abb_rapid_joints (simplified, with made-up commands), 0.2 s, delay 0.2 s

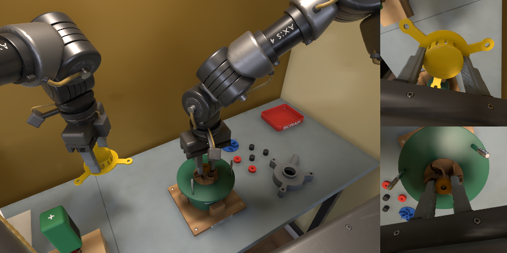R joints 136 -13 -127 102 -34 35 -151, 438 45 947, 0 0 -100, 3 100 0, 24. L joints 137 30 -130 103 -69 35 39, 517 282 1020, 0 0 -100, 90 -44 0, 55. Torso joints 624. Camera 70 231 1432, 71 -29 -65, -41 -91 -4
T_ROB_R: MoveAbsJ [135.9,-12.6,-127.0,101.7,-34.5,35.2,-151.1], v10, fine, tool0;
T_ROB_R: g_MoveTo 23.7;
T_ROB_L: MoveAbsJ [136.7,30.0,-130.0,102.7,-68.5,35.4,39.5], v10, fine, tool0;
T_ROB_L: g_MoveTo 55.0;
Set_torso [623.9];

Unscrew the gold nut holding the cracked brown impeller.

T_ROB_R: MoveAbsJ [130.8,-9.6,-119.4,100.7,-46.3,33.2,-100.8], v200, fine, tool0;
T_ROB_R: g_MoveTo 38.7;
T_ROB_L: g_MoveTo 45.4;
